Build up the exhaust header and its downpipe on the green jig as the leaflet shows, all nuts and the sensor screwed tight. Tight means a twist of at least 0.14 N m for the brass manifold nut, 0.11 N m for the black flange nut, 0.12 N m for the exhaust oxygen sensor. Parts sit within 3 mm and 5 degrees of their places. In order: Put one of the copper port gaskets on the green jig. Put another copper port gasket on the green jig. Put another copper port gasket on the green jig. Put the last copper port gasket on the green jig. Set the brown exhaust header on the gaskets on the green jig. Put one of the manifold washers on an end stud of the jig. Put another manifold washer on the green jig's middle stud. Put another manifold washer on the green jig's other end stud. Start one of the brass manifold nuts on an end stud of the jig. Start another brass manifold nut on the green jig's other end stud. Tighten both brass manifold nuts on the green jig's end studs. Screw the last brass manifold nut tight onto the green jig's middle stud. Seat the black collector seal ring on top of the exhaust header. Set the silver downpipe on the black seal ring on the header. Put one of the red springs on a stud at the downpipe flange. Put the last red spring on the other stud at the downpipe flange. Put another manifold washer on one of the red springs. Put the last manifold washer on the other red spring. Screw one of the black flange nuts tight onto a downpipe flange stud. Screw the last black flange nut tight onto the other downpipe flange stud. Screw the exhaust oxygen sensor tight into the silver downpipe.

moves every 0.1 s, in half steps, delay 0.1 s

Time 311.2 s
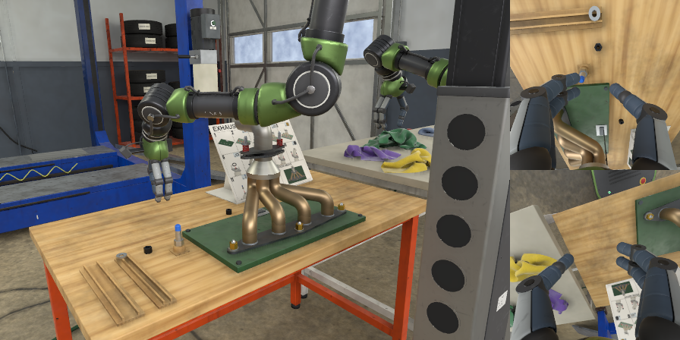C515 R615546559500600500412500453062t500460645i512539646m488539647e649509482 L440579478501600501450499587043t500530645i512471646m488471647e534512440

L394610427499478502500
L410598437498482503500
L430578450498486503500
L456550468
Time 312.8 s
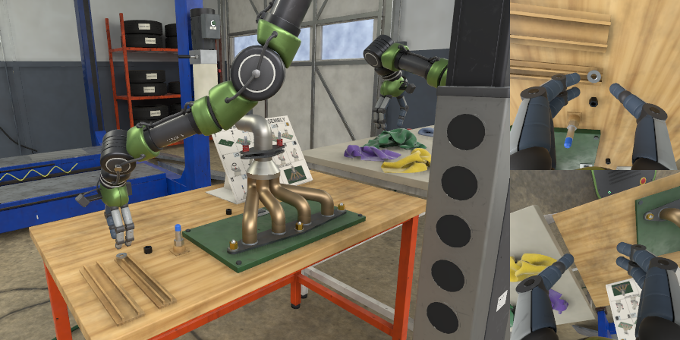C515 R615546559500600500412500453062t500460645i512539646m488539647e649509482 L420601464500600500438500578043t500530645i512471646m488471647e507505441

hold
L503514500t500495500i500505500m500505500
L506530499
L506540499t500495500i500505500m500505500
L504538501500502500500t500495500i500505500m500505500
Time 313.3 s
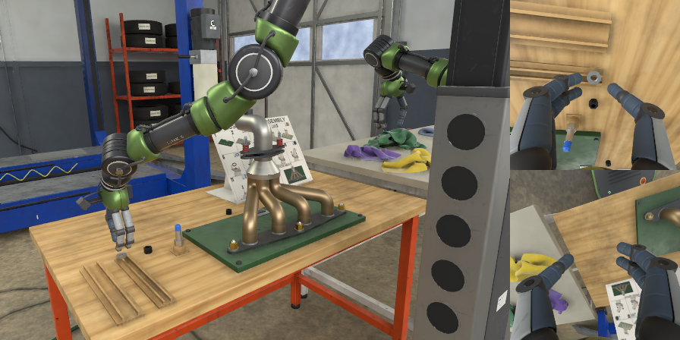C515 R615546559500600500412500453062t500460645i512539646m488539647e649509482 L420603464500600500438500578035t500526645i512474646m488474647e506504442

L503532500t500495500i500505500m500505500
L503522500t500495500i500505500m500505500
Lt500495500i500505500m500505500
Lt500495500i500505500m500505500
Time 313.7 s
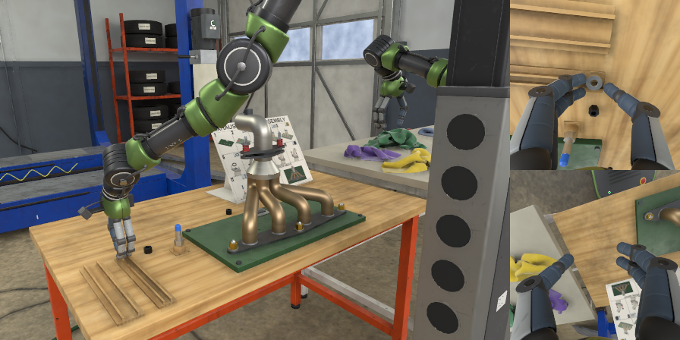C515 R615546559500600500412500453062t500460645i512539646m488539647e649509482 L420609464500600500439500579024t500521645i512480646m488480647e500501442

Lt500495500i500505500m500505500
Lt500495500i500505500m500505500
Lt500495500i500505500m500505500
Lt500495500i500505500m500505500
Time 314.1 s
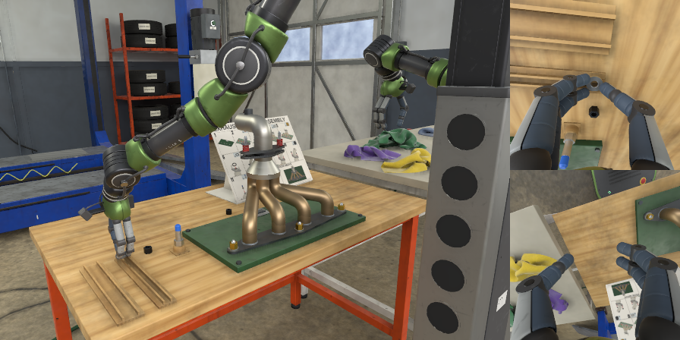C515 R615546558500600500412500453062t500460645i512539646m488539647e649509482 L420609464500600500439500579012t500515645i512485647m488486647e500501442

Lt500495500i500505500m500505500
Lt500495500i500501500m500502500
Lt500499500i500501500
Lt500497498i500504498m500503498
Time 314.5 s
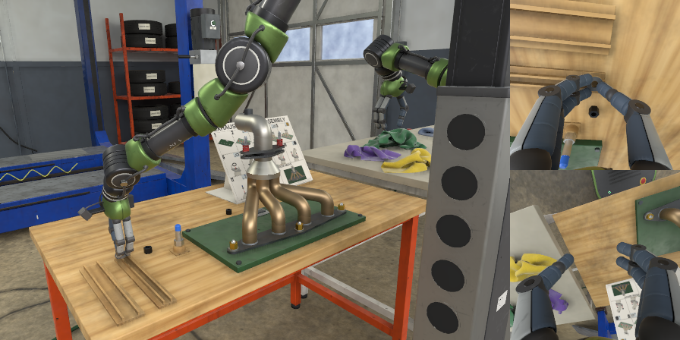C515 R615546559500600500412500453062t500460645i512539646m488539647e649509482 L420609464500600500439500579006t500511646i512488647m488488647e500501442

L501492498t500494497i500506498m500506498
L501482498t500491496i500508497m500508497
L501468498
L501460498
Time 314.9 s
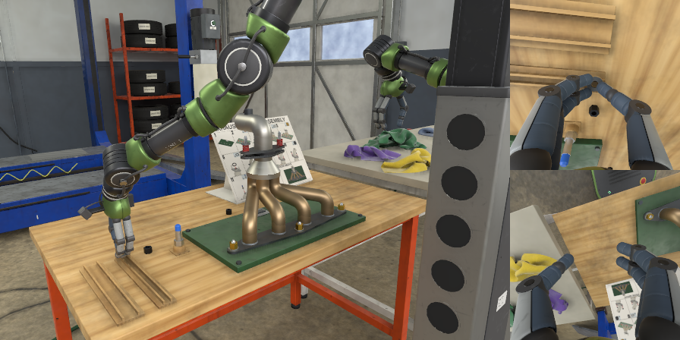C515 R615546559500600500412500453062t500460645i512539646m488539647e649509482 L420608464500600500439500579006t500511645i512488647m488489647e501502442

L503466500
hold
hold
hold
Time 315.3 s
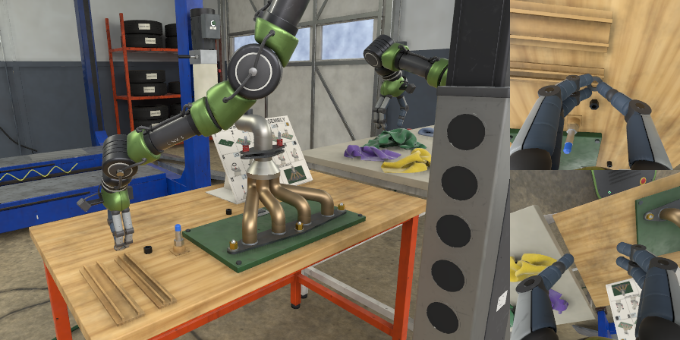C515 R615546559500600500412500453062t500460645i512539646m488539647e649509482 L420603464500600500439500579006t500511645i512488647m488489647e505504442

hold
L518486509500502500500
L540470521500504500500
L573448537500510500500
L600430548500514503500
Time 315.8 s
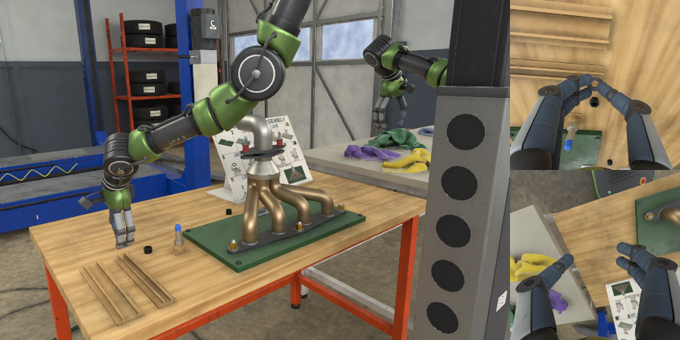C515 R615546559500600500412500453062t500460645i512539646m488539647e649509482 L422602465500600500439500579006t500511645i512488647m488489647e508505442

L620416558500518503500
L631408563500520500500
L636404566500522500500
L637402565500522500500
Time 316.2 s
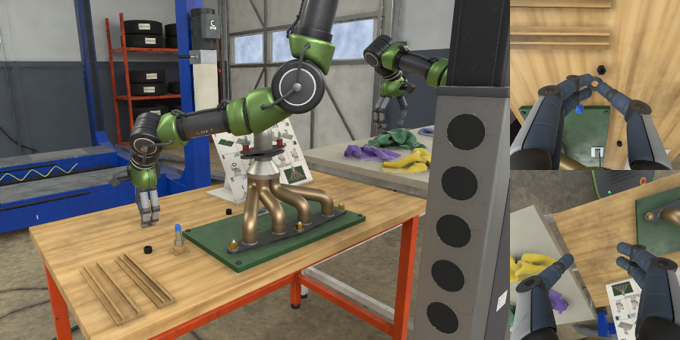C515 R615546559500600500412500453062t500460645i512539646m488539647e649509482 L438590473499600500446499584006t500511645i512488647m488489647e529512441

L636402563500524500500
L636400561501524498500
L635398561500526497500
L635398561500526497500
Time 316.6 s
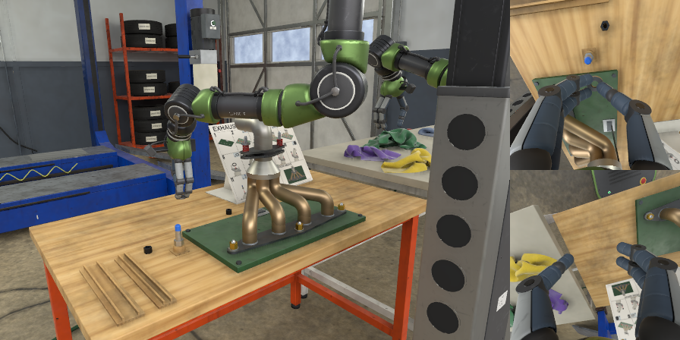C515 R615547559500600500412500453062t500460645i512539646m488539647e649509482 L458575483498600500457499590006t500511645i512488647m488489647e547513436

L635398561500528497500
L634398562500528497500
L633398564500530497500
L633398567500530497500
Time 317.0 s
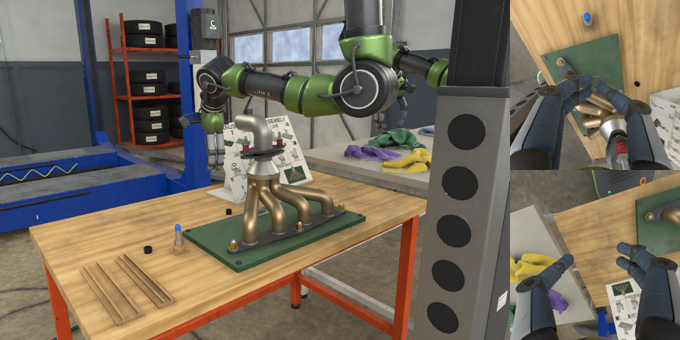C515 R615547559500600500412500453062t500460645i512539646m488539647e649509482 L476562492499600500468500595006t500511645i512488647m488489647e557512430

L630402571500532497500
L629406578501532498500
L626412589502532497500
L622420601502532497500
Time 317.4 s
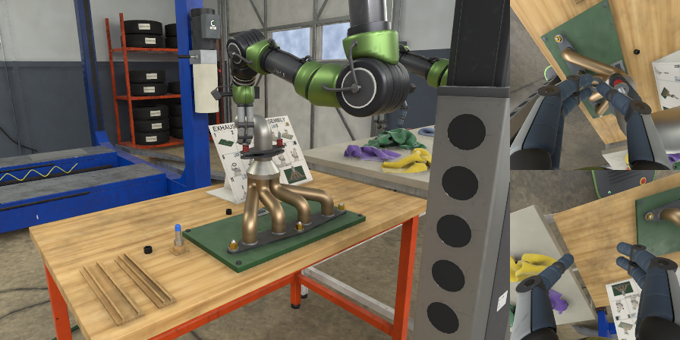C515 R615547559500600500412500453062t500460645i512539646m488539647e649509482 L496546502499600499484501599006t500511645i512488647m488489647e557512424

L611438615502532497500
L596454627505532497500
L571476620505526497500
L548492604508520496500
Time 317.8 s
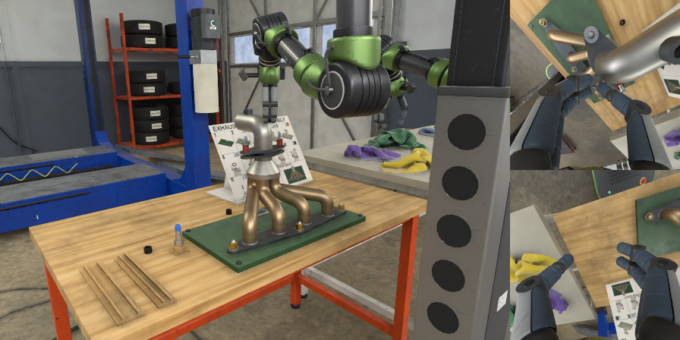C515 R615546559500600500412500453062t500460645i512539646m488539647e649509482 L516534520499600500502500600006t500511645i512488647m488489647e548513430

L527500569505512497500
L513502538
hold
hold
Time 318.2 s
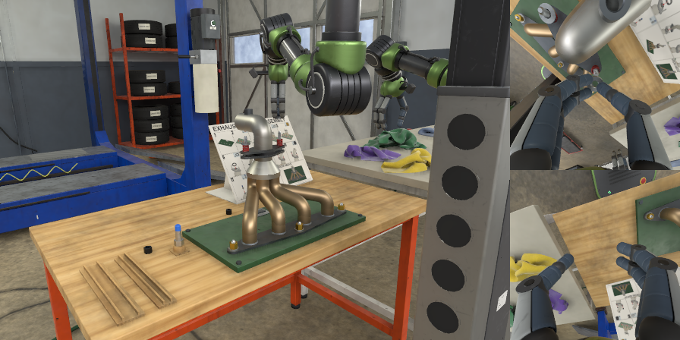C515 R615547559500600500412500453062t500460645i512539646m488539647e649509482 L522533533501600503511497599006t500511645i512488647m488489647e544513440

hold
hold
hold
hold
hold
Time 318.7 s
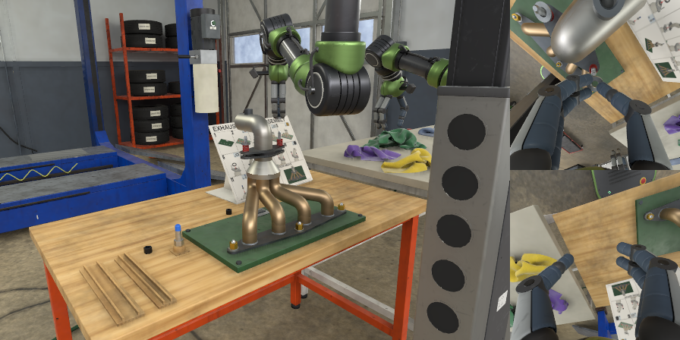C515 R615547559500600500412500453062t500460645i512539646m488539647e649509482 L522533534501600503511497599006t500511645i512488647m488489647e544513440

L501500496
hold
hold
L500498497
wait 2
L501512498
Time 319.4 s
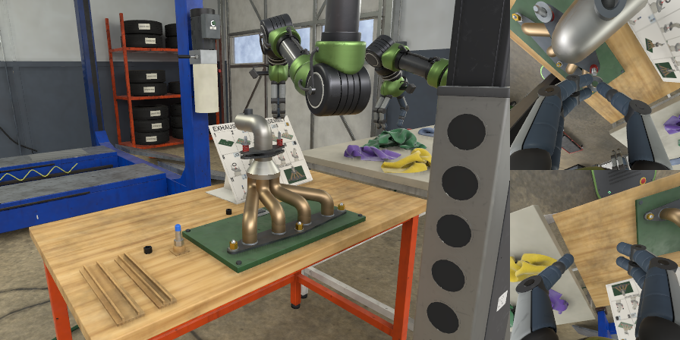C515 R615547559500600500412500453062t500460645i512539646m488539647e649509482 L522533534501600503511497599006t500511645i512488647m488489647e544513440

L502528497
L504538498499502502500
L504540498
L503536500
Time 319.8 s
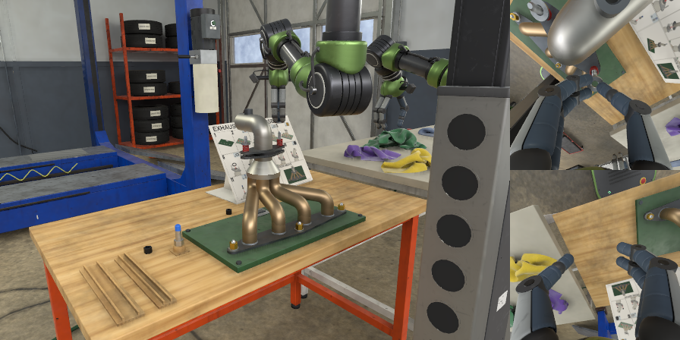C515 R615547559500600500412500453062t500460645i512539646m488539647e649509482 L522537534501600503512497599006t500511645i512488647m488489647e545513439

L501532498
L501528498
L500522497
L501520496
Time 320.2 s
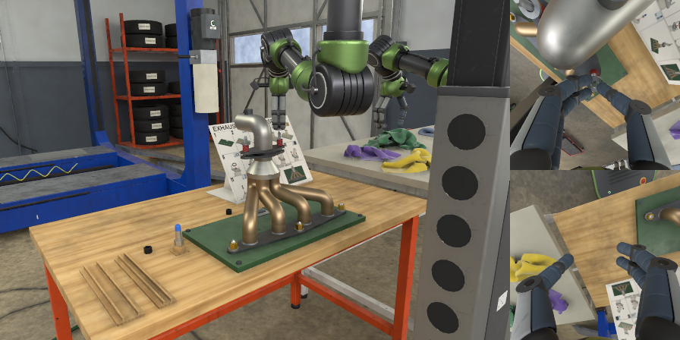C515 R615547559500600500412500453062t500460645i512539646m488539647e649509482 L522542534501600503512497599006t500511645i512488647m488489647e545513437

L501516498
L501510498
hold
hold
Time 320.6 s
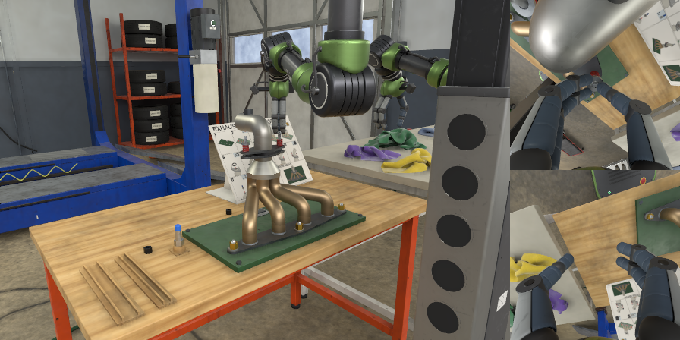C515 R615547559500600500412500453062t500460645i512539646m488539647e649509482 L522545534501600503512497599006t500511645i512488647m488489647e546513436

hold
Lt500492496i500507497m500507497
L501496498t500499498i500500498m500500498
L502482501500502500500t500513500i500488500m500488500
L503468510498508499500t500522500i500480500m500480500
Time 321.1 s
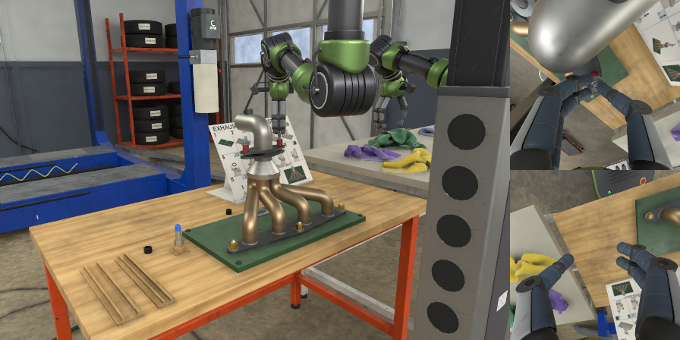C515 R615547559500600500412500453062t500460645i512539646m488539647e649509482 L522545534501600503512497599007t500512645i512488646m488488646e546513436

L506466535496526499500t500521501i500480501m500480501
L507476566493550499500
L504502595494582501500
L501526615496606502500
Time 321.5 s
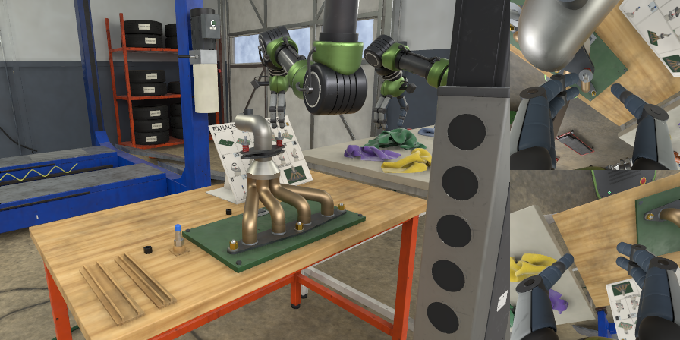C515 R615546558500600500412500453062t500460645i512539646m488539647e649509482 L523541540501600500527500596048t500533645i512468647m488468647e543513443

L502554621498620503500
L506570619499622504500
L515572601498606506500
L519560579498584506500
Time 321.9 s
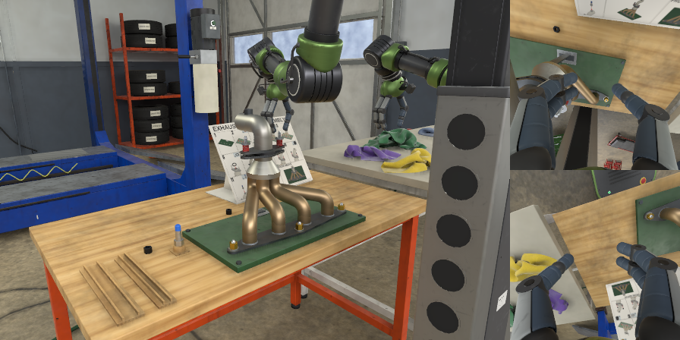C515 R615547559500600500412500453062t500460645i512539646m488539647e649509482 L523549558498600497578503563050t500534645i512467647m488467647e537509465

L517540549498554506500
L511520524500528503500
hold
hold
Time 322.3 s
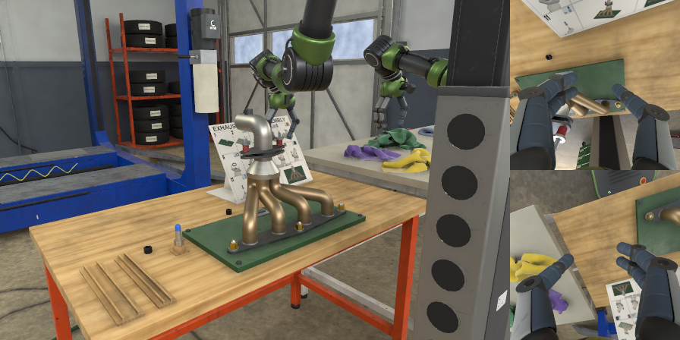C515 R615547559500600500412500453062t500460645i512539646m488539647e649508482 L525556567494600497593506537050t500534645i512467647m488467647e534503478

hold
L498498499
B501501500
B505507500
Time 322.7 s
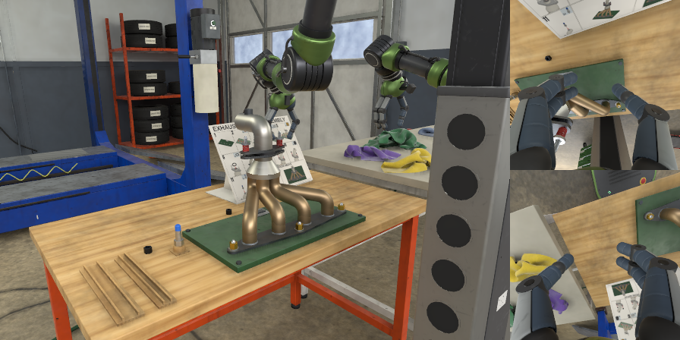C515 R615547559500600500412500453062t500460645i512539646m488539647e649509482 L525556567494600498593506536050t500534645i512467647m488467647e534503478

B514518500
B523531500
B531541500
B535546500
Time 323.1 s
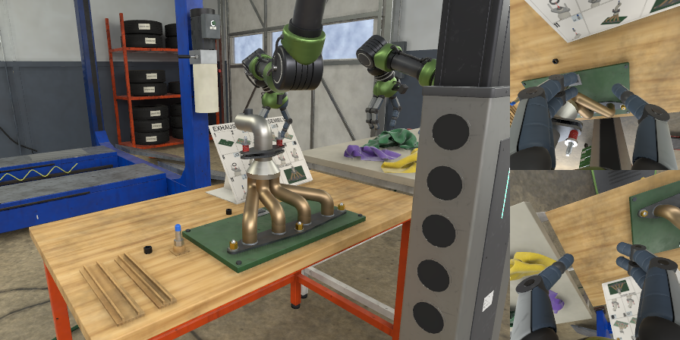C515 R609547559499600500412499453062t500460645i512539646m488539647e641509482 L519555567493600498593507536050t500534645i512467647m488467647e526503478

B535546500
B532542500
B525533500
B516521500
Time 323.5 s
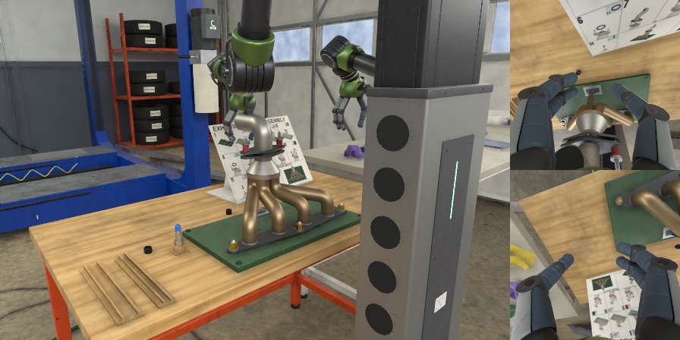C515 R582546558500600500412500453062t500460645i512539646m488539647e618509481 L493556566495600498593505537050t500534645i512467647m488467647e503503478

hold
hold
hold
hold
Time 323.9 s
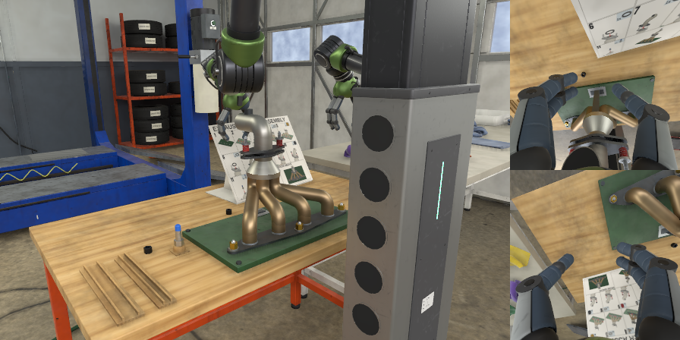C515 R578546558500600500412500453062t500460645i512539646m488539647e611508480 L488556566494600498593506536050t500534645i512467647m488467647e497503477

hold
hold
hold
hold
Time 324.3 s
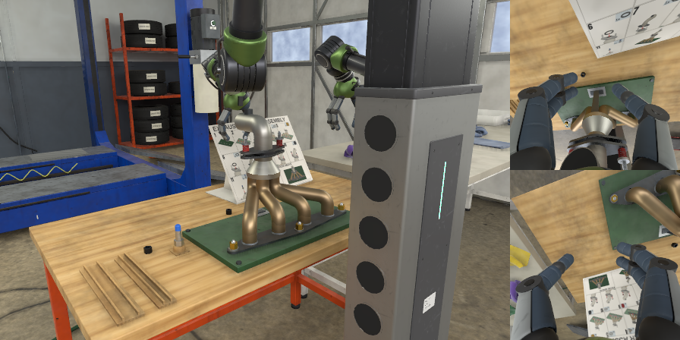C515 R578547558500600500412500453062t500460645i512539646m488539647e611509481 L488556566494600498593506537050t500534645i512467647m488467647e497503478

hold
hold
hold
hold
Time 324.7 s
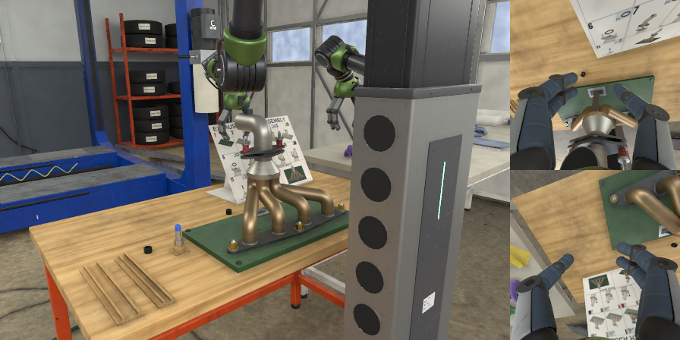C515 R578547558500600500412500453062t500460645i512539646m488539647e611508481 L488556566494600498593506536050t500534645i512467647m488467647e497503477

hold
L492522491498510499500
L484548482497520498500
L472590468494528495500
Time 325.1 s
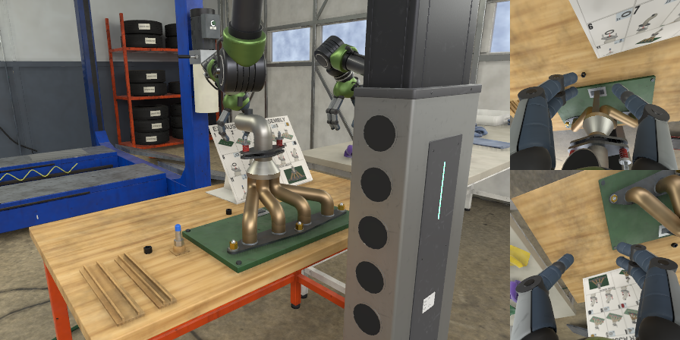C515 R577547558500600500412500453062t500460645i512539646m488539647e611509481 L487557566494600497594506535050t500534645i512467647m488467647e497503478

L462622458492530494500
L459646442492528494500
L465658432495526496500
L479656417500524500500
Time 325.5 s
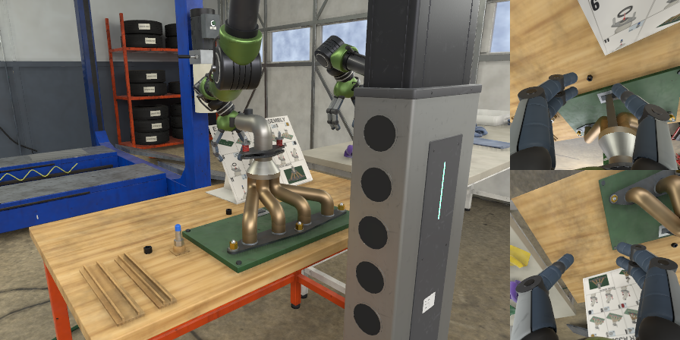C515 R578547558500600500412500453062t500460645i512539646m488539647e611509481 L482576560497600494598504520050t500534645i512467647m488467647e494502479

L496650408505526507500
L509626411510524510500
L515598423511522511500
L512560449508516509500
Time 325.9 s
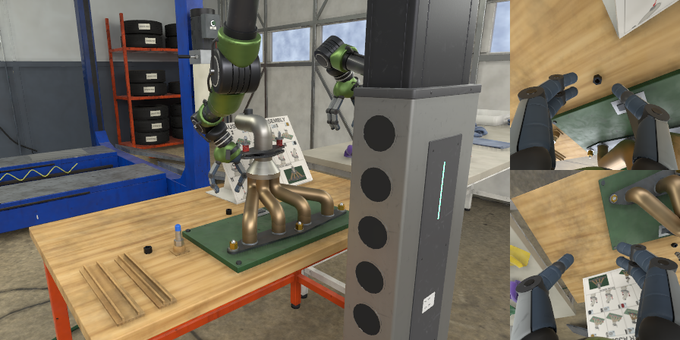C515 R578547558500600500412500453062t500460645i512539646m488539647e611509481 L480598547494600497600506507050t500534645i512467647m488467647e493503475

hold
L503510490
hold
hold
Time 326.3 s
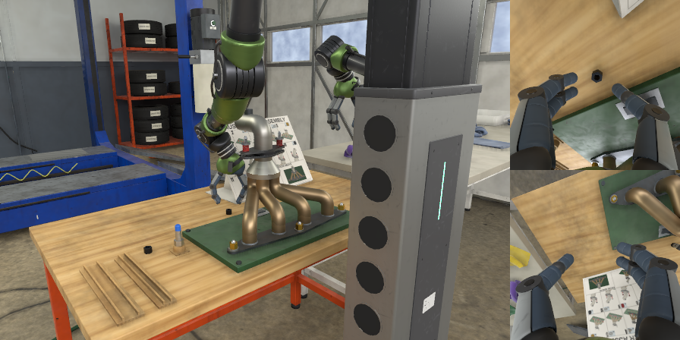C515 R578547558500600500412500453062t500460645i512539646m488539647e611509481 L482604542491600500600509501050t500534645i512467647m488467647e495506471

hold
hold
hold
L503516500t500495500i500505500m500505500
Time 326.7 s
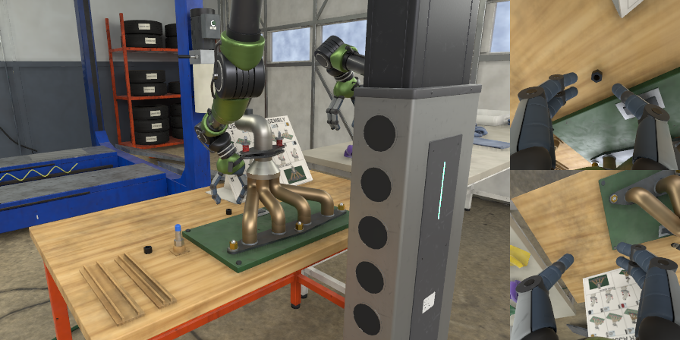C515 R578547558500600500412500453062t500460645i512539646m488539647e611509481 L482604542491600500600509501050t500534645i512467647m488467647e495506470

L504534501
L504544501t500495500i500506500m500505500
L504542501t500495500i500506500m500506500
L503534500t500495500i500506500m500506500
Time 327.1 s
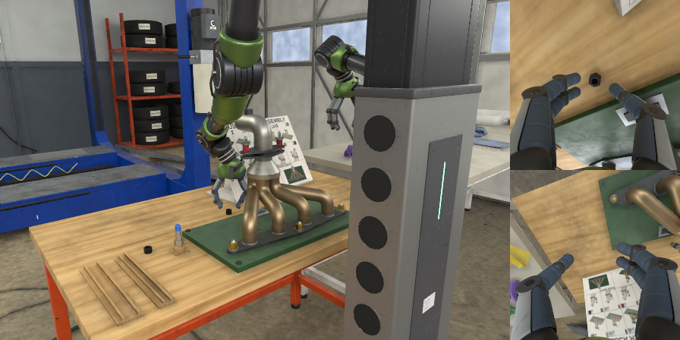C515 R578547558500600500412500453062t500460645i512539646m488539647e611509481 L482608542491600500600509501041t500529646i512471647m488472647e494504474

L502524497502500501500t500495500i500506500m500506500
L501514498t500495500i500506500m500506500
Lt500495500i500506500m500506500
L500504497t500495500i500506500m500506500
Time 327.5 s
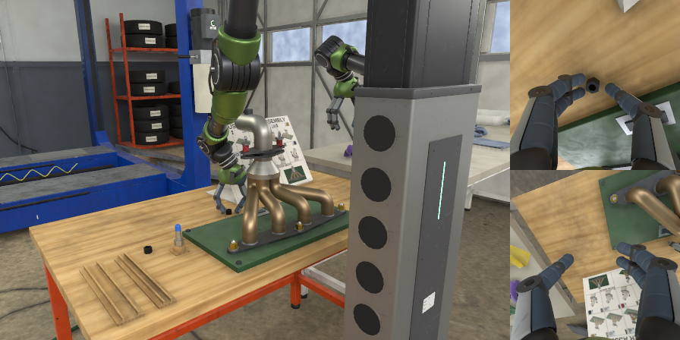C515 R578547558500600500412500453062t500460645i512539646m488539647e611509481 L483612543491600500600509501027t500523645i512479647m488479647e493502478

Lt500495500i500506500m500506500
Lt500496501i500506500m500506500
Lt500496501i500506500m500506500
Lt500496500i500506499m500506499
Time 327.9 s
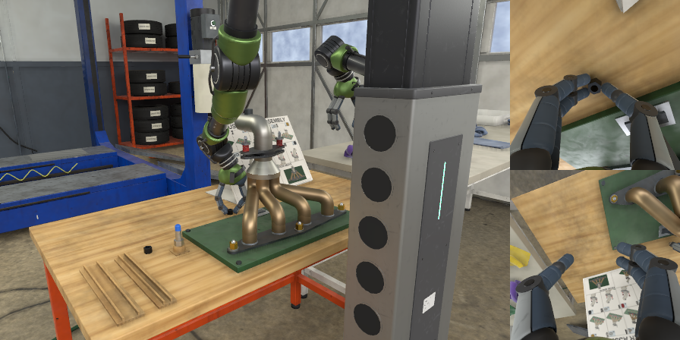C515 R578547558500600500412500453062t500460645i512539646m488539647e611509481 L483612543491600500600509501015t500518645i512486647m488486647e493502478

Lt500499499i500502499m500502499
Lt500494498i500504498m500504498
L498502496t500490496i500507497m500507497
L500494497t500487495i500510496m500509496
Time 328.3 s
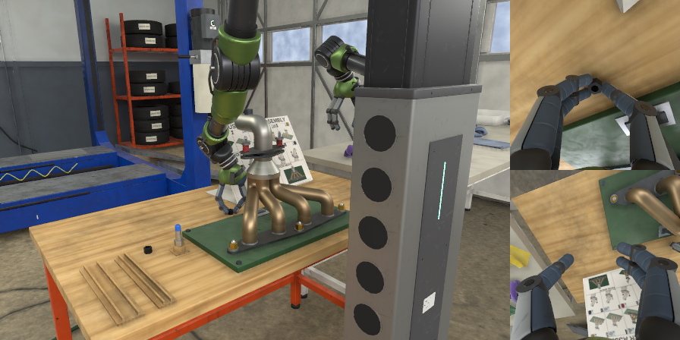C515 R578547558500600500412500453062t500460645i512539646m488539647e611509481 L483613543491600500600509501012t500517645i512488647m488488647e493502478

L500482497m500509496
L500468497
L500460497
L500468497
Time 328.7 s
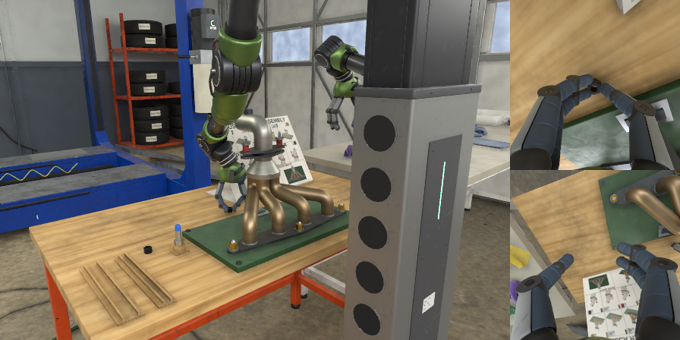C515 R577547558500600500412500453062t500460645i512539646m488539647e611509481 L482610543490600500600510501009t500515644i512489646m488489646e494503476

hold
L501492498
hold
L501498498
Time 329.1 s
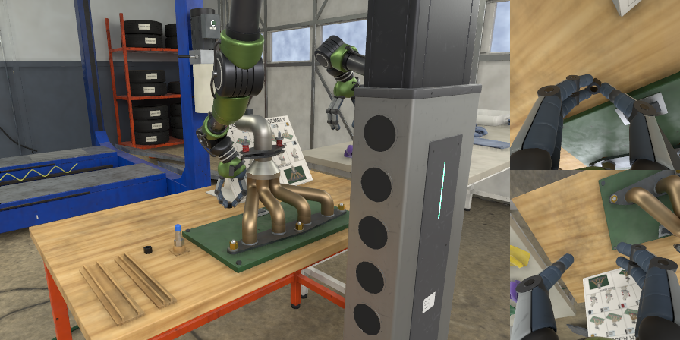C515 R578547558500600500412500453062t500460645i512539646m488539647e611509481 L482607542490600500600510501009t500515644i512489646m488489646e495505472

hold
L500496497
L491482498
L480464500500498500500
L463438499
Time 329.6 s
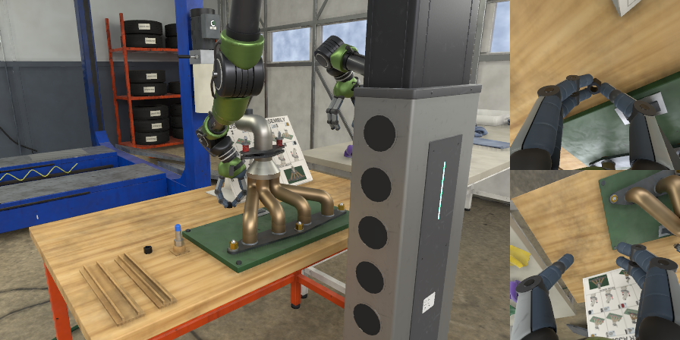C515 R578547558500600500412500453062t500460645i512539646m488539647e611509481 L482607542490600500600510501009t500515644i512489646m488489646e495505472

L447416499
L434400499500496500500
L428398497
L431412497500496500500
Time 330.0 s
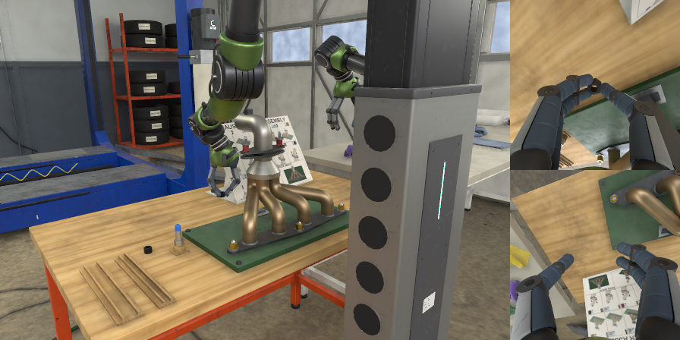C515 R578547558500600500412500453062t500460645i512539646m488539647e611509481 L475596543490600500600510503009t500515644i512489646m488489646e494507468

L441432497
L461458498
hold
L493490499
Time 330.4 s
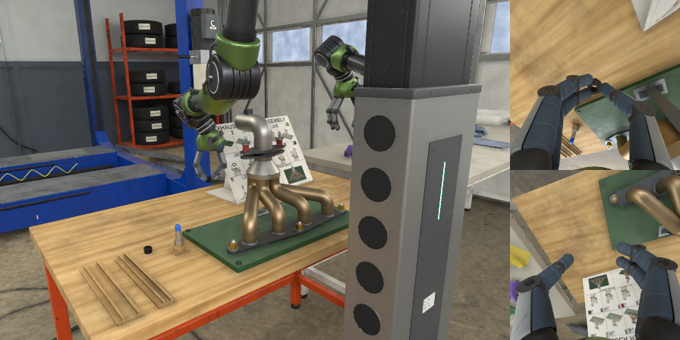C515 R578547558500600500412500453062t500460645i512539646m488539647e611509481 L466584542491600500599509504009t500515644i512489646m488489646e492507467

L498496499
hold
hold
hold
B495502500
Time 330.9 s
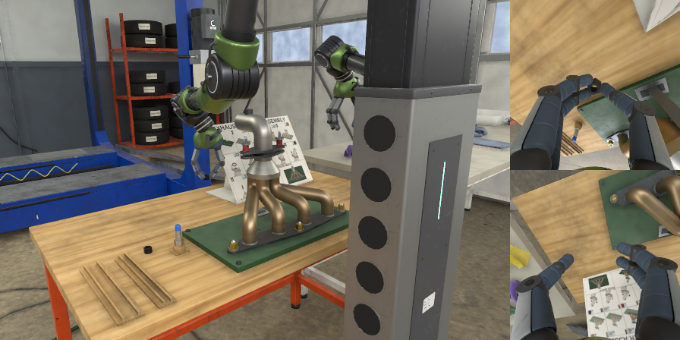C515 R578547558500600500412500453062t500460645i512539646m488539647e611509481 L465583542491600500599509504009t500515644i512489646m488489646e492506467

B485506500
B473511500
B463515500
B454519500
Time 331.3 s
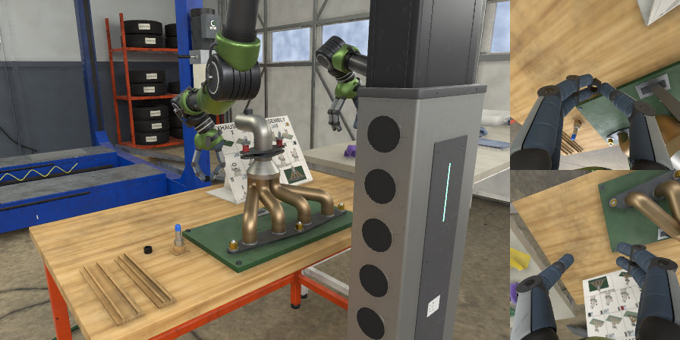C515 R579547554500600499412499453062t500460645i512539646m488539647e613508475 L466583538491600499599509504009t500515644i512489646m488489646e493507461

B446522500
B440524500
B437525500
B435526500
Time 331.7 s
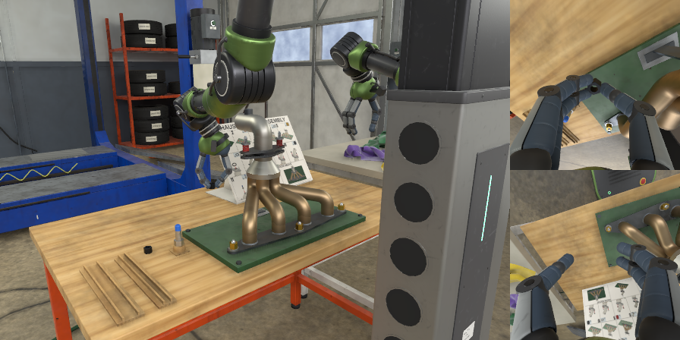C515 R586546530500600500412500453062t500460645i512539646m488539647e619508453 L473583515490600500599510504009t500515644i512489646m488489646e500507439

B435526500
B437525500
B442523500
B448521500
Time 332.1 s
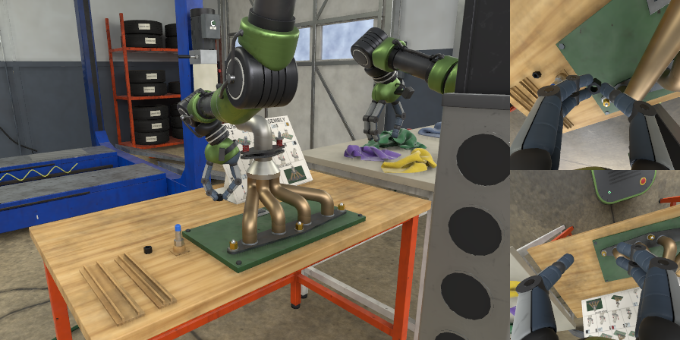C515 R594546503500600500412500453062t500460645i512539646m488539647e627509427 L481583488490600500599510504009t500515644i512489646m488489646e508507412

B456518500
B465515500
B475510500
B486505500
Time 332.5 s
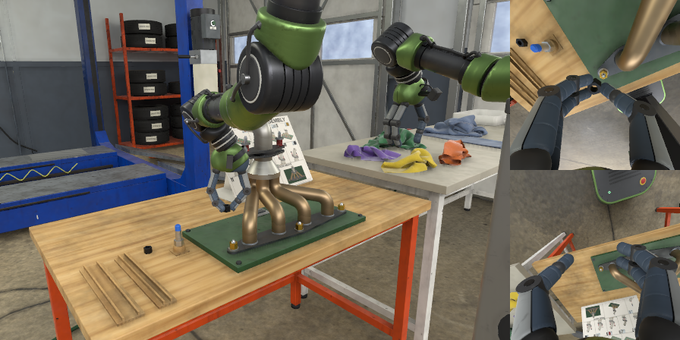C515 R599546483500600500412500453062t500460645i512539646m488539647e633509407 L486582468490600500599510504009t500515644i512489646m488489646e513506393

hold
hold
hold
hold
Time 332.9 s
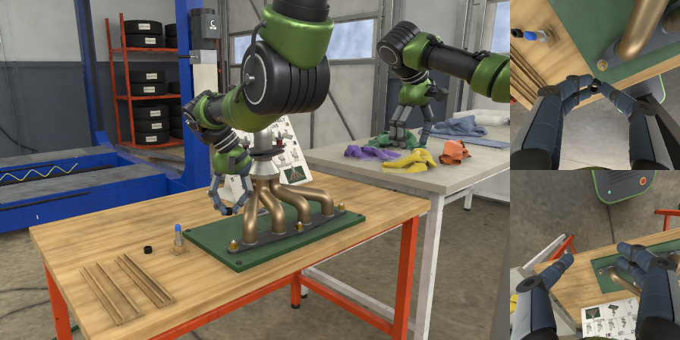C515 R600546480500600500412500453062t500460645i512539646m488539647e634509404 L487583464490600500599510504009t500515644i512489646m488489646e514506389

hold
hold
hold
hold
